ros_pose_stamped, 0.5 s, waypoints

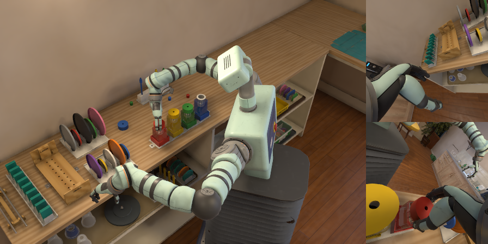R 474 -57 116, 0 1 -100, -31 95 1, 50, tips 12 7 105, 20 70 105, 5 70 106. L 484 465 201, 0 0 -100, -99 -14 0, 60, tips 13 -3 104, 20 -75 105, 6 -76 105. Base. Camera -23 1183 1361, 21 -70 -68, -96 -29 0
right_pose: {position: {x: 0.4735, y: -0.0567, z: 0.1157}, orientation: {x: -0.158, y: 0.987, z: 0.005, w: 0.000}}
right_gripper: {position: 0.0504}
right_thumb: {thumb_x: 0.0124, thumb_y: 0.0070, thumb_z: 0.1045}
right_index: {index_x: 0.0205, index_y: 0.0703, index_z: 0.1055}
right_middle: {middle_x: 0.0050, middle_y: 0.0696, middle_z: 0.1056}
left_pose: {position: {x: 0.4844, y: 0.4652, z: 0.2009}, orientation: {x: 0.754, y: -0.657, z: 0.000, w: 0.001}}
left_gripper: {position: 0.0601}
left_thumb: {thumb_x: 0.0129, thumb_y: -0.0027, thumb_z: 0.1044}
left_index: {index_x: 0.0204, index_y: -0.0750, index_z: 0.1054}
left_middle: {middle_x: 0.0056, middle_y: -0.0758, middle_z: 0.1054}
base: {forward: 0.0000, left: 0.0000, turn_left: 0.000}

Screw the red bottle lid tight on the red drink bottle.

right_pose: {position: {x: 0.4731, y: -0.0577, z: 0.1151}, orientation: {x: 0.206, y: 0.978, z: 0.000, w: -0.001}}
right_gripper: {position: 0.0329}
right_thumb: {thumb_x: 0.0142, thumb_y: 0.0275, thumb_z: 0.1026}
right_index: {index_x: 0.0190, index_y: 0.0606, index_z: 0.1045}
right_middle: {middle_x: 0.0053, middle_y: 0.0594, middle_z: 0.1032}
left_pose: {position: {x: 0.4843, y: 0.4647, z: 0.2012}, orientation: {x: 0.753, y: -0.659, z: 0.001, w: 0.001}}
left_gripper: {position: 0.0603}
left_thumb: {thumb_x: 0.0130, thumb_y: -0.0015, thumb_z: 0.1043}
left_index: {index_x: 0.0204, index_y: -0.0752, index_z: 0.1054}
left_middle: {middle_x: 0.0055, middle_y: -0.0763, middle_z: 0.1054}
base: {forward: -0.0001, left: -0.0002, turn_left: 0.000}
